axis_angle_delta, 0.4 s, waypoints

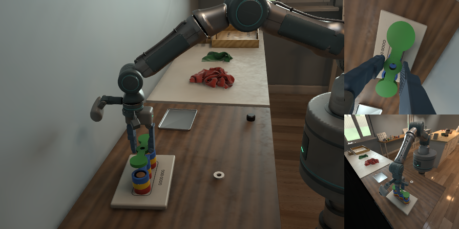R 694 281 142, 5 1 -100, 97 24 5, 41. Base. Camera 233 1086 725, 33 -83 -45, -94 -35 -6

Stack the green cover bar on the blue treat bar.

position: 0.0 0.0 -2.3; gripper: 3.5
base: 0.0 0.0 0.0
